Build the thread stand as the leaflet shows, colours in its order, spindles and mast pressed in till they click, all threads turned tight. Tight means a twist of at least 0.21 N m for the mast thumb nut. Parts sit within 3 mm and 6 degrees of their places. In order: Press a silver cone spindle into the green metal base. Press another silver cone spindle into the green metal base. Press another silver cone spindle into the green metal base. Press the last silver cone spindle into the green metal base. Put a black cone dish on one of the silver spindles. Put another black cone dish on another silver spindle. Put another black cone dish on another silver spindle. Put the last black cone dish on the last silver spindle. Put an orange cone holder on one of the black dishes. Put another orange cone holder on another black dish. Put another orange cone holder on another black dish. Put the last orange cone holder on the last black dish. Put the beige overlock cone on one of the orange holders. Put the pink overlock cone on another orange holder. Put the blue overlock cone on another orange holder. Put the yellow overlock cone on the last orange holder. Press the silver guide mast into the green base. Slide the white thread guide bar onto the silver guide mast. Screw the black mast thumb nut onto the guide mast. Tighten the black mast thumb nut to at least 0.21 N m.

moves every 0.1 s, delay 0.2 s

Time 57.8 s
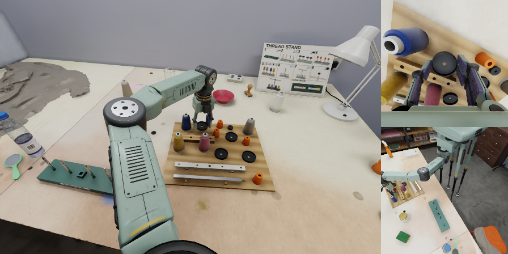C542 R508626403500600501593500536056e456563328

R457468484
R451479482
R447489480
R445495479
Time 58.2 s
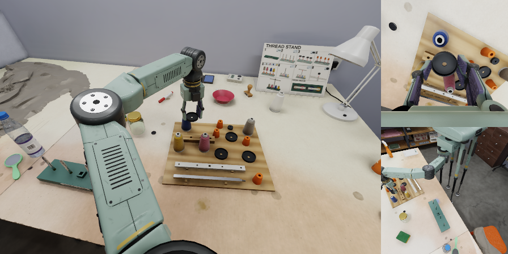C542 R492612396500600501593500536056e444555319

R447498480
R446499480
R447499480
R447499479
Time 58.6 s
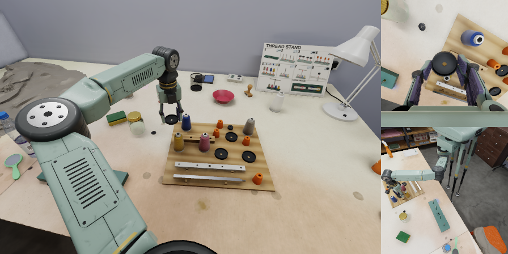C542 R470611388500600501593500536056e429553306

R446498479
R446498479
R447499480
R445499479e482506471
